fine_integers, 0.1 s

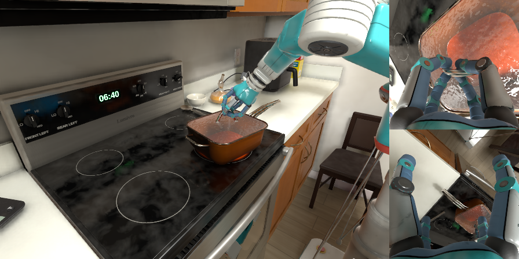R 354 26 339, 0 0 -100, 0 100 0, 126, tips 0 -73 123, 72 0 123, 0 72 123, -72 0 123. L 511 384 145, 56 24 -80, 16 -97 -18, 12, tips 0 11 121, 14 0 122, 0 -14 122, -7 0 118. Camera 76 954 442, 65 -61 -45, -69 -72 -2
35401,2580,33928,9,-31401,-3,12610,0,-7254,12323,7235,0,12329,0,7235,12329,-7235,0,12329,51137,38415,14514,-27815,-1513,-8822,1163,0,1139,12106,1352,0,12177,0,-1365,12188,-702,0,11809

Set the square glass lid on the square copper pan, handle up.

35403,2581,33934,9,-31410,-4,12610,0,-7253,12323,7235,0,12329,0,7235,12329,-7235,0,12329,51004,38396,14567,-27831,-1530,-8804,1136,0,1239,12106,1452,0,12177,0,-1465,12188,-802,0,11809
